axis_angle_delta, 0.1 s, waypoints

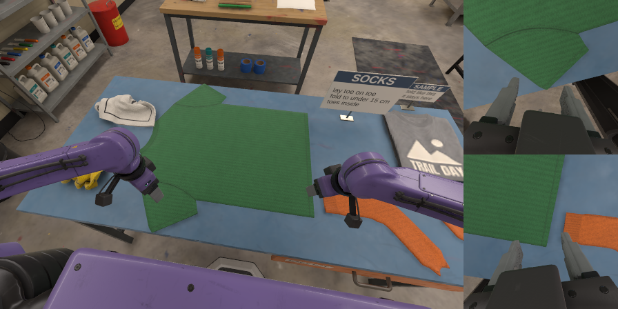R 394 -215 987, 28 5 -96, 35 -94 5, 60. L 315 281 990, 0 0 -100, -47 -88 0, 64. Base. Head 9 57. Camera 119 10 1542, 54 8 -84, 15 -99 0

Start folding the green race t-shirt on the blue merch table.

right position: -0.4 0.4 -2.9; rotation: 0.17 -0.14 -0.98 7.5; gripper: 5.7
left position: 0.0 -0.1 -3.0; rotation: 0.00 0.00 1.00 9.2; gripper: 6.1
base: 0.0 0.0 0.0
head: -0.1 0.0
